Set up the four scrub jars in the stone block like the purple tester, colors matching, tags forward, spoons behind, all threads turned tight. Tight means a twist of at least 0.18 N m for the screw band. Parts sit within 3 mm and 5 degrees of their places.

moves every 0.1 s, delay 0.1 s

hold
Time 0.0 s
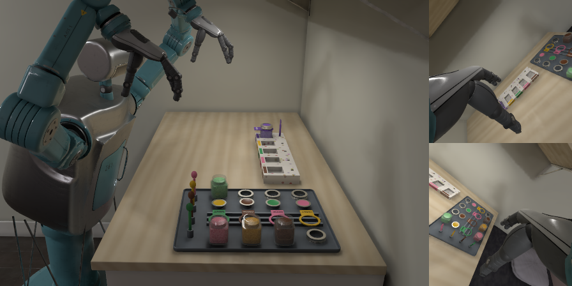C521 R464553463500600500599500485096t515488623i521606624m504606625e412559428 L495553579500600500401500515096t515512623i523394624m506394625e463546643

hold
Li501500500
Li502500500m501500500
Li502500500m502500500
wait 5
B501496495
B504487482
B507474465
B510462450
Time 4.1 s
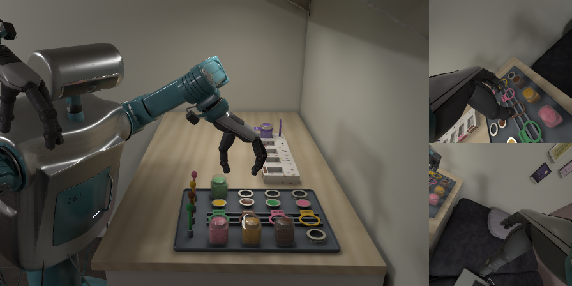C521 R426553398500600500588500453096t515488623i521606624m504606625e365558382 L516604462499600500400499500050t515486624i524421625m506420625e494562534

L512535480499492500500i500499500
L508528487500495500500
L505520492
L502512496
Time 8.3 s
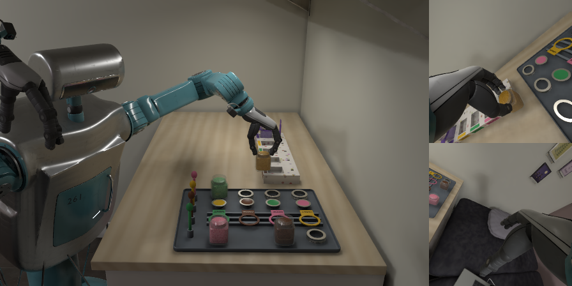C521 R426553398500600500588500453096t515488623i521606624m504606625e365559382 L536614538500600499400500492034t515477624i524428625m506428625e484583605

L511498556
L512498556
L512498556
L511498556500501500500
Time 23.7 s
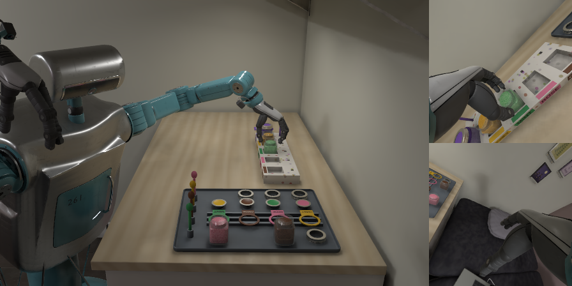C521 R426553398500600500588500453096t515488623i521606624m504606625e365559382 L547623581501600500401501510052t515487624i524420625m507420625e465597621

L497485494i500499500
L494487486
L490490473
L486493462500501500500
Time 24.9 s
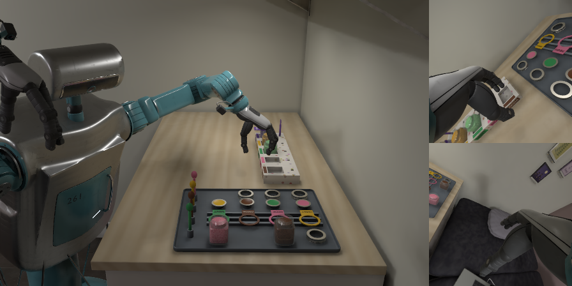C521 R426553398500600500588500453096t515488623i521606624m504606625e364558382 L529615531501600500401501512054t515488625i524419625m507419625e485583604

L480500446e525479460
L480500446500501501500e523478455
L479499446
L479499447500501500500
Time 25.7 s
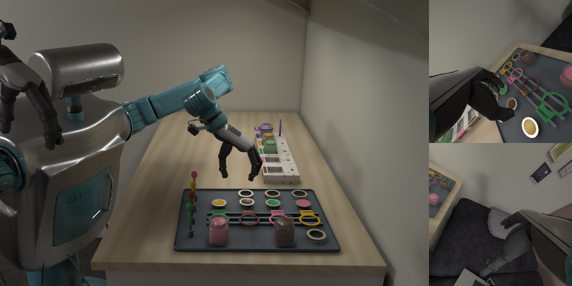C521 R426553398500600500588500453096t515488623i521606624m504606625e365559382 L512615485500600500401500514054t515488625i524419625m507419625e500568561

L479500447500501500500
L480503448500501500500
L482504453
L485505460e490499459
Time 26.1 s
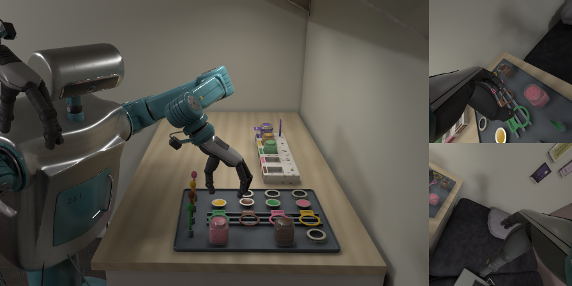C521 R426553398500600500588500453096t515488623i521606624m504606625e364558382 L504616463500600501401500515054t515488625i524419625m507419625e498566538

L490507472
L494509483
L497508493
L499506498
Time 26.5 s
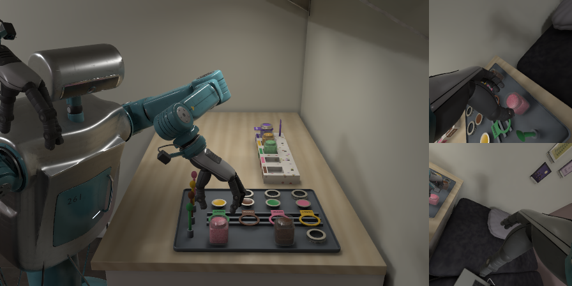C521 R426553398500600500588500453096t515488623i521606624m504606625e365559382 L501619455500600500401500515054t515488625i524419625m507419625e496567529

hold
hold
hold
L501505501
L501511501
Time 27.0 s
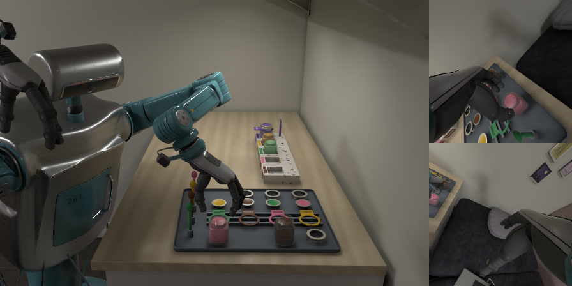C521 R426553398500600500588500453096t515488623i521606624m504606625e365559382 L501620455500600500401500515054t515488625i524419625m507419625e496568529

L501514500
L500513500t500497500i500503500m500503500
L499510500t500491500i500508500m500508500
L500506500t500488500i500512500m500512500
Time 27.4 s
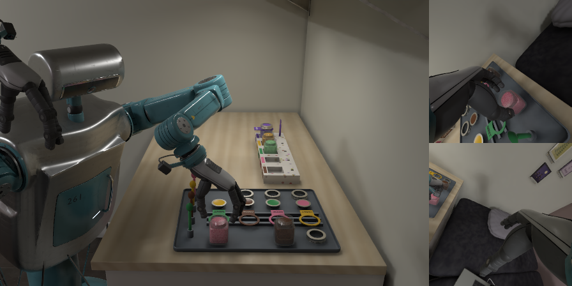C521 R426553398500600500588500453096t515488623i521606624m504606625e365559382 L501626455500600500401500515051t515486625i524420625m507420625e497571529

Lt500499500i500501500m500501500
L500501500t501495499i500502499m500502499
Lt501490498i499503499m500503499
Lt501483497i499509499m499508498
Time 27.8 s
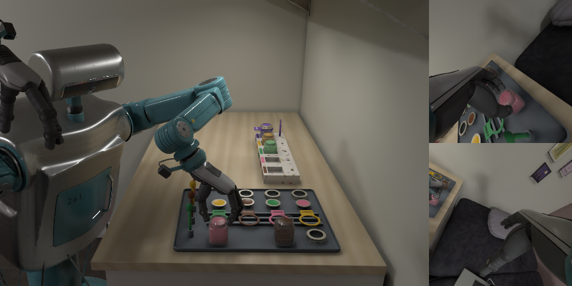C521 R426553398500600500588500453096t515488623i521606624m504606625e365559382 L501627455500600500401500515038t515479624i524427625m507427625e497571529

Lt501486497
Lt501486497i499508499m500508498
hold
hold
L500494500
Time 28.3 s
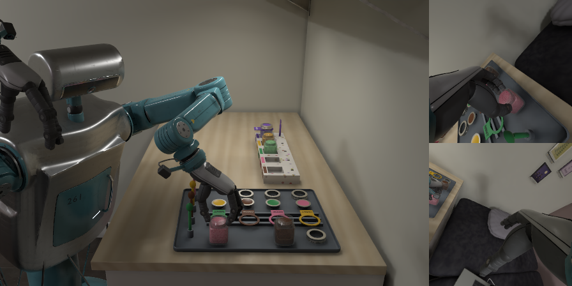C521 R426553398500600500588500453096t515488623i521606624m504606625e365559382 L501627455500600500401500515034t515477624i524428625m506428625e497571529

L501487501
L504482508
L508482518e502488521
L514485531500501500500
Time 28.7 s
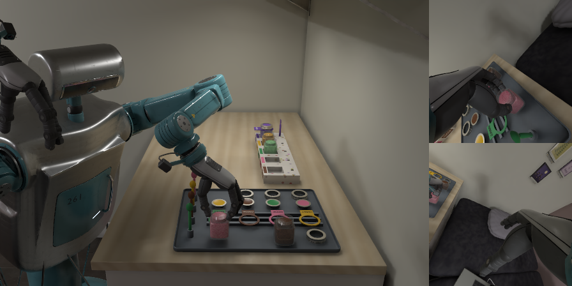C521 R426553398500600500588500453096t515488623i521606624m504606625e364558382 L502621457500600500401500515034t515477624i524428625m507428625e497568533

L518487540
L521491546
L522493549e506503553
L522495550e501504555
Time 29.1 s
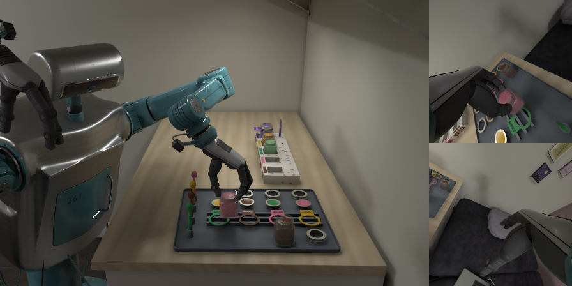C521 R426553398500600500588500453096t515488623i521606624m504606625e364558382 L509617475500600499401500516034t515477624i524428625m507428625e500568554

L522497550e497505554
L522498549501501500500
L522497549
L523497550
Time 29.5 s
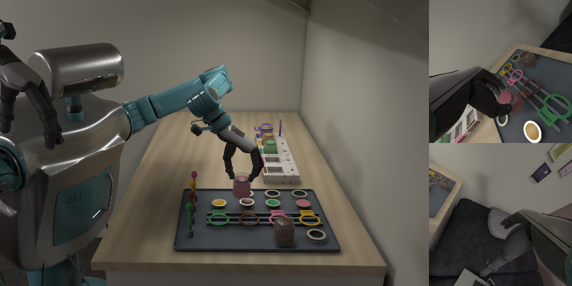C521 R426553398500600500588500453096t515488623i521606624m504606625e364558382 L519616496500600500402500517034t515477624i524428625m507428625e498572577

L523497550
L522497549
L522497549500501500500
L522497550e477516538
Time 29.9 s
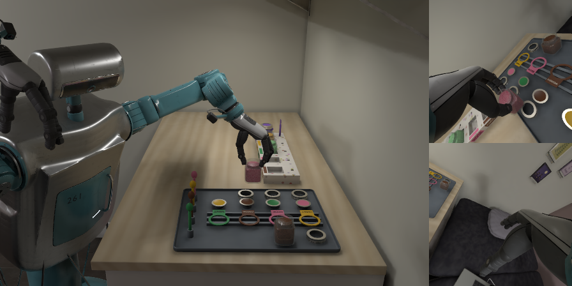C521 R426553398500600500588500453096t515488623i521606624m504606625e364558382 L528614517500600500402500518034t515477624i524428625m507428625e491580596

L522497550e477513533
L522498549
L522498549
L522500549
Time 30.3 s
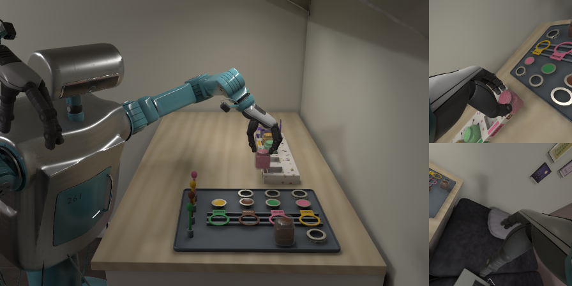C521 R426553398500600500588500453096t515488623i521606624m504606625e364558382 L537614538500600499402500518034t515477624i524428625m507428625e481586608

L522500547501501500500
L519502541
L514504532
L509507520
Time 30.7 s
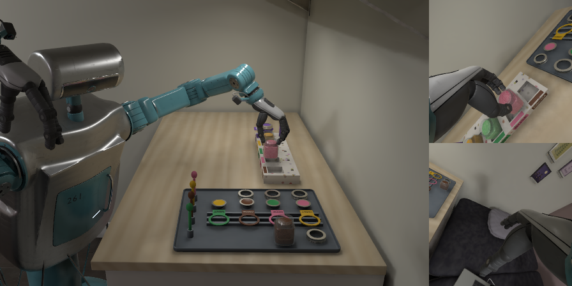C521 R426553398500600500588500453096t515488623i521606624m504606625e364558382 L545614557500600500402500519034t515477624i524428625m507428625e475591614

L505509511
L502508504
L500505501
hold
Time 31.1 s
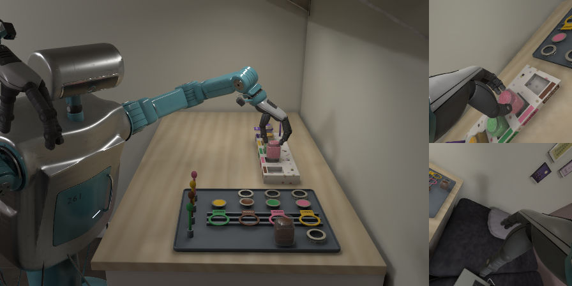C521 R426553398500600500588500453096t515488623i521606624m504606625e364558382 L547618561500600500402500519034t515477624i524428625m507428625e474592615

hold
L500500500t500486497
hold
hold
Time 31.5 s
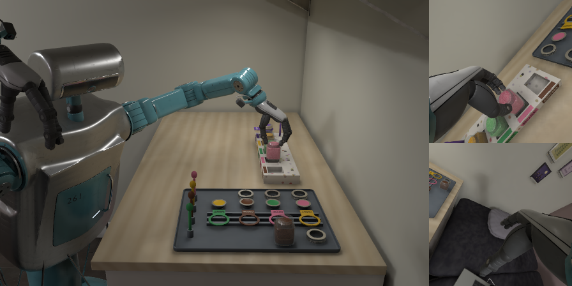C521 R426553398500600500588500453096t515488623i521606624m504606625e364558382 L547618561500600500402500519034t515477624i524428625m507428625e474592615

hold
L499504499499501500500
L499508499498502499500
L499511499
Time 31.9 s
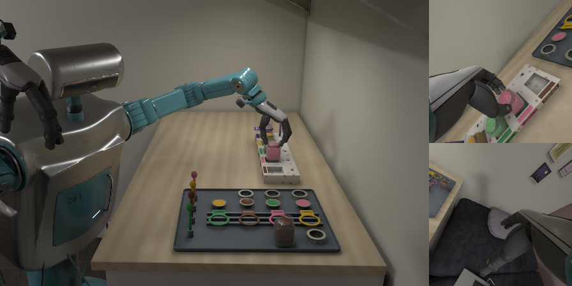C521 R426553398500600500588500453096t515488623i521606624m504606625e364558382 L547619561500600499402500520034t515477624i524428625m507428625e473593616

L500512500499501500500
L500511500
L500507500
hold
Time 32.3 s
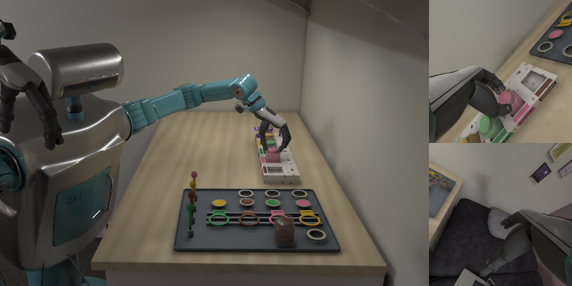C521 R426553398500600500588500453096t515488623i521606624m504606625e364558382 L547624561500600498402501521034t515477624i524428625m507428625e472594616

hold
hold
L500500500t500493498i500504499m500504499
Lt501500500i500501500m500501500
Lt500501500i500499500m500499500
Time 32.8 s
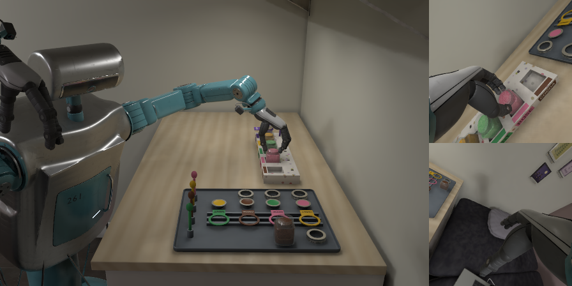C521 R426553398500600500588500453096t515488623i521606624m504606625e364558382 L547624561500600498402501521036t515479624i524428625m507428625e472594616

Lt500501500i500498500m500498500
Lt500501500i500497500m500497500
Lt500502500i500497500m500497500
Lt500508500i500493500m500493500
Lt500507500m500495500
Li500496500
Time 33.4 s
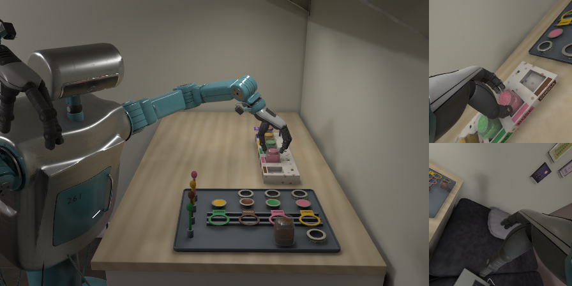C521 R426553398500600500588500453096t515488623i521606624m504606625e364558382 L547624561500600498402501521047t514484624i524422625m507422625e472594616

Lm500499500
Lt501500500
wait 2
L500493500t500501500i500499500m500499500
L500487499
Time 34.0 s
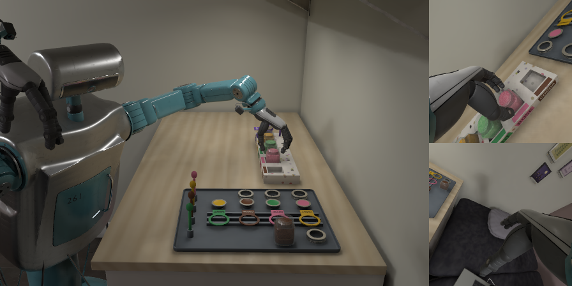C521 R426553398500600500588500453096t515488623i521606624m504606625e364558382 L547624561500600498402501521052t515487624i524420625m507420625e472594616

L500485494
L499487486
L498490473501501500500
L497493461501502500500
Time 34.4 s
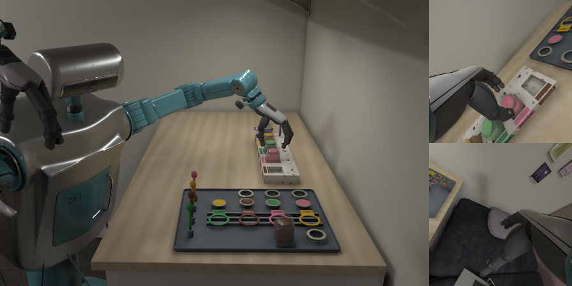C521 R426553398500600500588500453096t515488623i521606624m504606625e364558382 L547618557500600498402501521053t515487624i524419625m507419625e476591613

Re501500500 L496495451500502500500e522483478
L496496447500503500500e524481474
L496497445500503500500e524481470
L496499444500504500500
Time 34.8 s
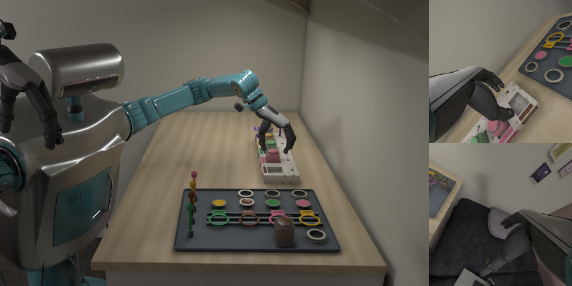C521 R426553398500600500588500453096t515488623i521606624m504606625e365559382 L545616536500600499403501525053t515487624i524419625m507419625e486584603

L496499444500504500500
L495499444500504500500
L495499444500503500500
L496499444499503500500e517487456
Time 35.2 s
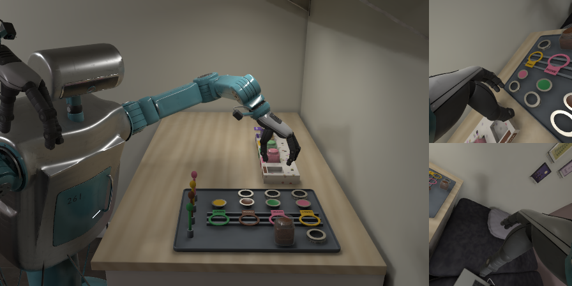C521 R426553398500600500588500453096t515488623i521606624m504606625e365558382 L544616512500600500405500530054t515487624i524419625m507419625e496578586

L496499444499503500500e514488455
L495499444500504500500e511489453
L495500444500504500500e509493451
L496499445500504499500e506495450
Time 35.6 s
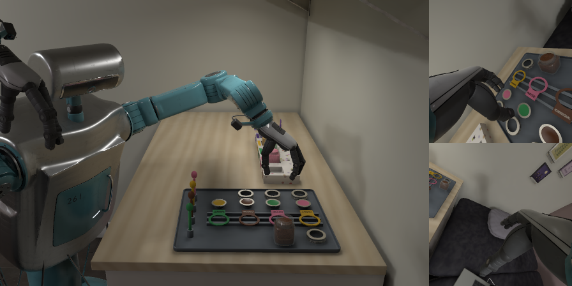C521 R426553398500600500588500453096t515488623i521606624m504606625e364558382 L542615488499600500406499535054t515487624i524419625m507419625e501573566

L496501445500503499500e503498450
L496502445500503499500e499498450
L496504451500503500500e497501454
L497504460e495502462
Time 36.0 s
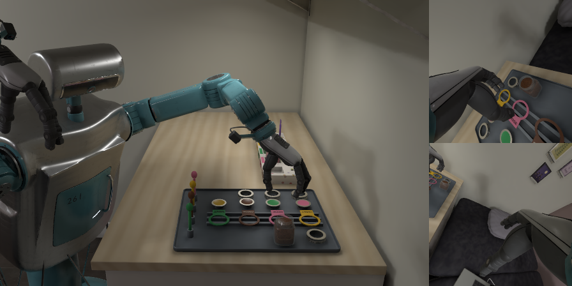C521 R426553398500600500588500453096t515488623i521606624m504606625e365558382 L541616465500600500408500539054t515487624i524419625m507419625e502573544

L498507472
L499509483
L500508493
L500506499
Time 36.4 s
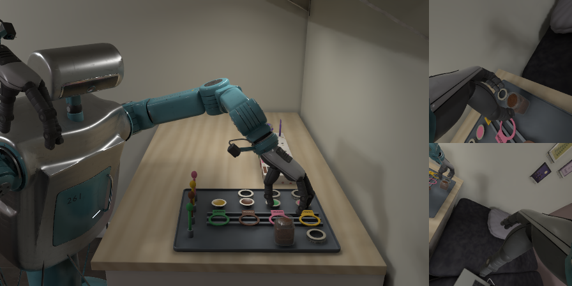C521 R426553398500600500588500453096t515488623i521606624m504606625e364558382 L540619455500600500408499540054t515487624i524419625m507419625e500575536

L500503501
hold
hold
L500505500
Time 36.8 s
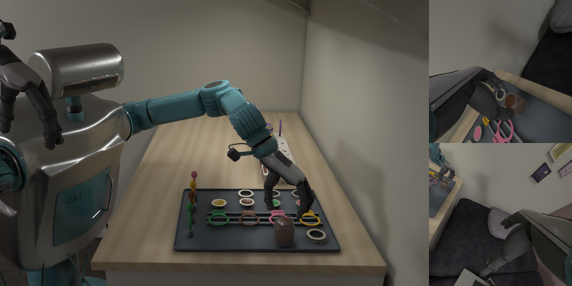C521 R426553398500600500588500453096t515488623i521606624m504606625e364558382 L540620455500600500408500540054t515487624i524419625m507419625e501575536

L500510501
L500514501
L500514500t500497500i500503500m500503500
L500510499t500491500i500508500m500508500
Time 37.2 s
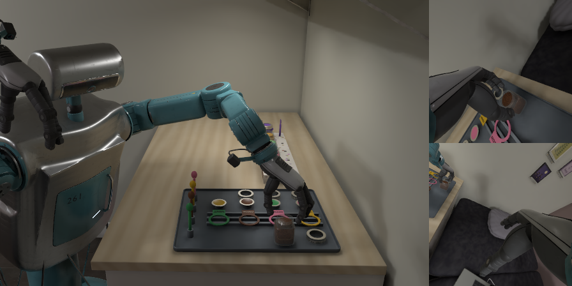C521 R426553398500600500588500453096t515488623i521606624m504606625e364558382 L540625455500600500408500540053t515487624i524420625m507420625e501577537

L500506500t500488500i500512500m500512500
Lt500499500i500501500m500501500
L500501500t500494499i499503499m500502499
Lt501489498i499504499m500504499
Lt501484497i499508499m499508498
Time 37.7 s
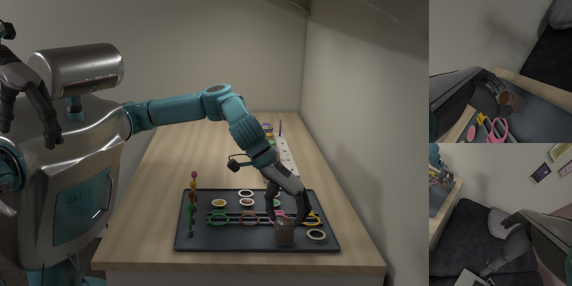C521 R426553398500600500588500453096t515488623i521606624m504606625e364558382 L540627455500600500408500540038t515479624i524427625m507427625e502578537

hold
Lt501485497i499508499m500508498
hold
hold
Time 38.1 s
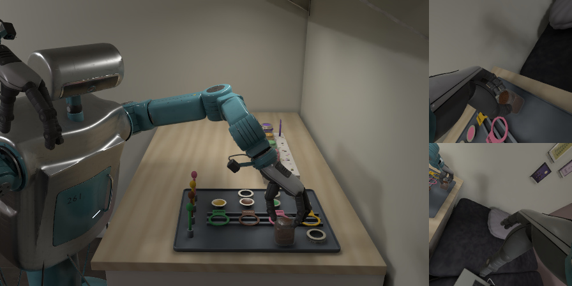C521 R426553398500600500588500453096t515488623i521606624m504606625e364558382 L540627455500600500408500540035t515478624i523428625m506428625e502578537

L500493500
L500486502
L501481511
L502481522e501489523
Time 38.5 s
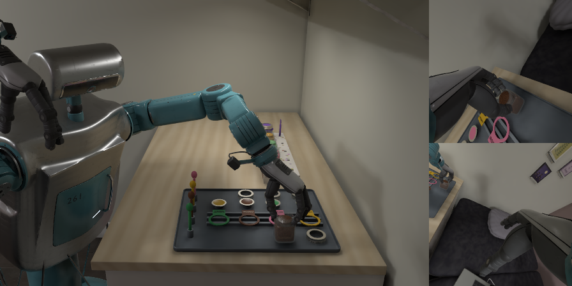C521 R426553398500600500588500453096t515488623i521606624m504606625e364558382 L540623455500600500408500540035t515478624i523428625m507428625e502576538

L504484537500501500500e503490536
L504487548e503495548
L505491554e501498552
L505493556500501500500e497500555
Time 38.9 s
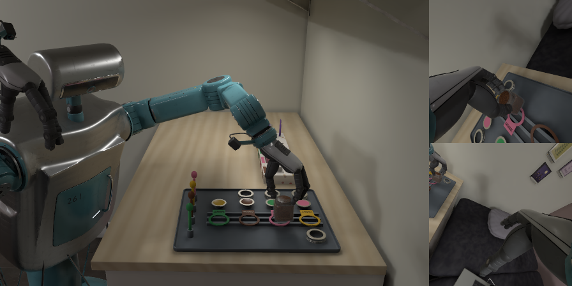C521 R426553398500600500588500453096t515488623i521606624m504606625e364558382 L541617472500600500409500541035t515478624i523428625m507428625e502574557

L505495556e494504554
L505495557e491507552
L505495557e488508549
L505497556e485508547
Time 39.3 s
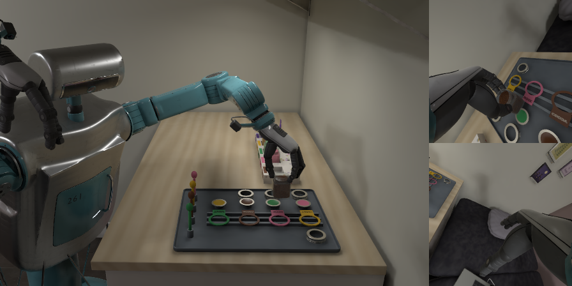C521 R426553398500600500588500453096t515488623i521606624m504606625e364558382 L543615496501600500409501542035t515478624i523428625m507428625e498576579

L505497556500501501500
L505497557
L505498556
L505499554501501500500
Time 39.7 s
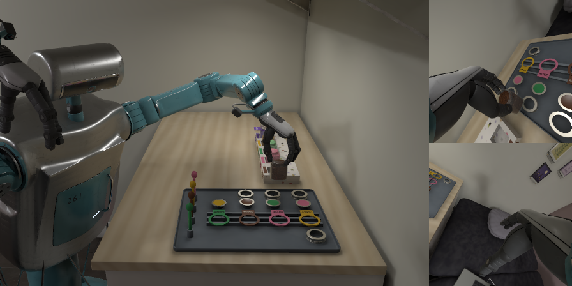C521 R426553398500600500588500453096t515488623i521606624m504606625e364558382 L545614520500600499410500543035t515478624i523428625m507428625e490582597

L504501548
L504503539
L503507525
L501509514
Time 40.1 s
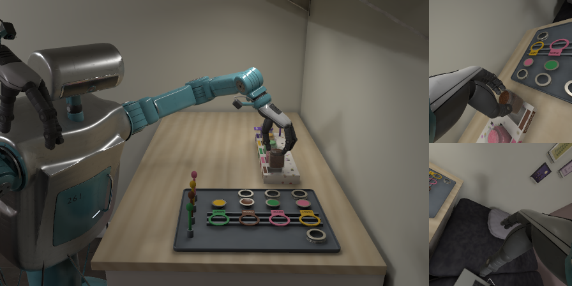C521 R426553398500600500588500453096t515488623i521606624m504606625e364558382 L546615539500600500410500544035t515478624i523428625m507428625e483587607

L500509505
L500505501
L500502500
hold
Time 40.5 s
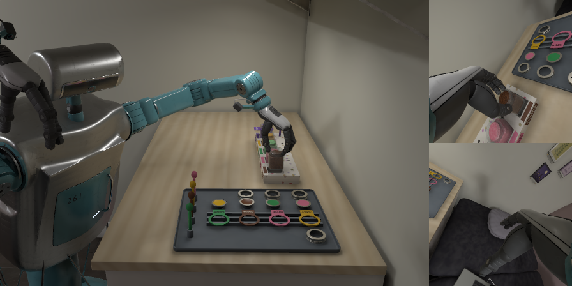C521 R426553398500600500588500453096t515488623i521606624m504606625e364558382 L547618541500600500410500544035t515478624i523428625m507428625e482588608

L500500500
hold
hold
hold
L500504499500502500500
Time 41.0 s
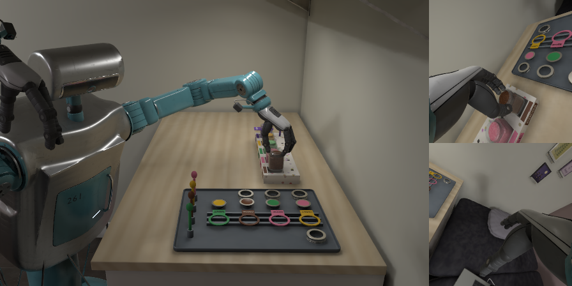C521 R426553398500600500588500453096t515488623i521606624m504606625e364558382 L547618541500600500410500543035t515478624i523428625m507428625e482588608

L500508499500503500500
L500511500
L499511500
L499509500
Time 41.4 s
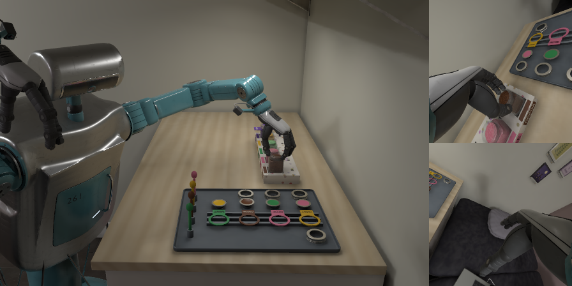C521 R426553398500600500588500453096t515488623i521606624m504606625e364558382 L546622541500600500411500546035t515478624i523428625m507428625e481589609

L500506500
L501503500
hold
hold
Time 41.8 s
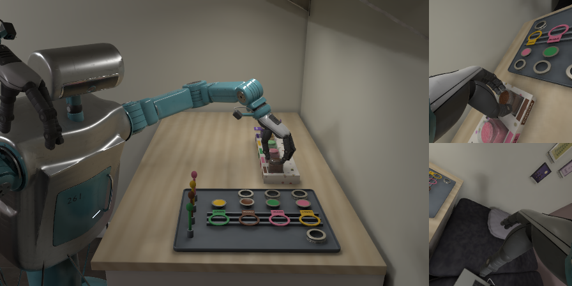C521 R426553398500600500588500453096t515488623i521606624m504606625e364558382 L547624541500600500411500546035t515478624i523428625m507428625e481590609

hold
Lt500492498i500504499m500503499
Lt501500500i500501500m500501500
Lt500501500i500499500m500499500
Lt500501500i500498500m500498500
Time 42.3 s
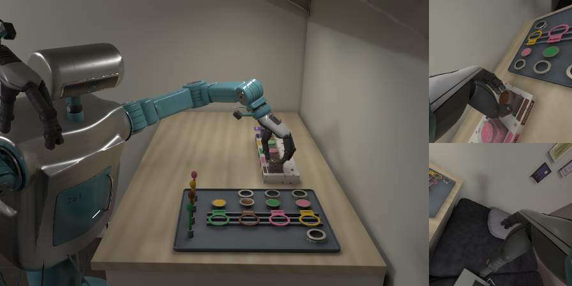C521 R426553398500600500588500453096t515488623i521606624m504606625e364558382 L547624541500600500411500546038t515480624i524427625m507427625e481590609

Lt500501500i500497500m500497500
Lt500502500i500497500m500497500
Lt500507500i500494500m500494500
hold
Li500496500
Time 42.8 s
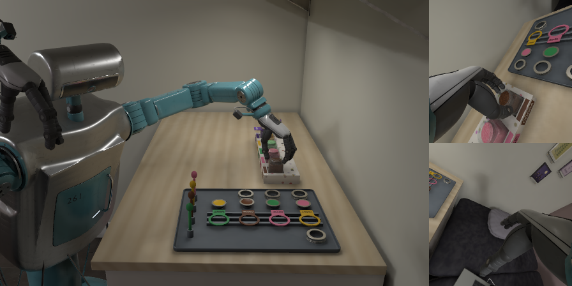C521 R426553398500600500588500453096t515488623i521606624m504606625e364558382 L547624541500600500411500546049t515485624i524421625m507421625e481590609

hold
hold
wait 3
L499494500t500505500i500495500m500495500
L499487499t500510500i500489500m500489500
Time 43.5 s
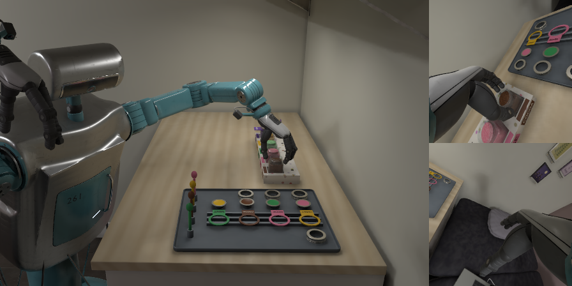C521 R426553398500600500588500453096t515488623i521606624m504606625e364558382 L546623541500600500411500546054t515488624i524419625m507419625e481590609

L496486495500501500500t500514500i500485500m500485500
L492489489500502500500t500511500
L485494479500506500500e504493496
L478498470500510500500i500499500e506492495
